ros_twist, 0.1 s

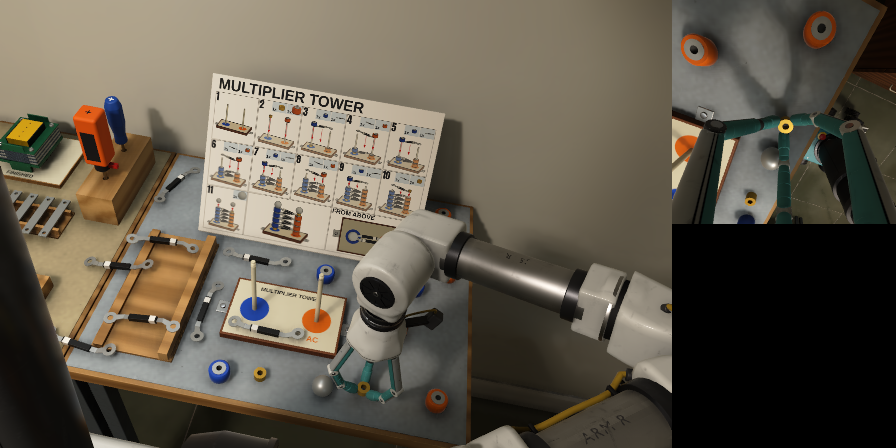R 366 -206 28, 0 0 -100, -99 12 0, 14, tips 0 -12 199, 13 8 200, -12 7 200. Base. Camera -75 -163 870, 67 5 -74, 17 -98 9

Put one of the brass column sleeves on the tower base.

twist: {linear: {x: 0.090, y: 0.166, z: 0.164}, angular: {x: 0.01, y: 0.00, z: 0.10}}
gripper: {position: 0.000}
thumb: {thumb_x: 0.000, thumb_y: 0.000, thumb_z: 0.000}
index: {index_x: 0.000, index_y: 0.000, index_z: 0.000}
middle: {middle_x: 0.000, middle_y: 0.000, middle_z: 0.000}
cmd_vel: {linear: {x: 0.000, y: 0.000}, angular: {z: 0.00}}
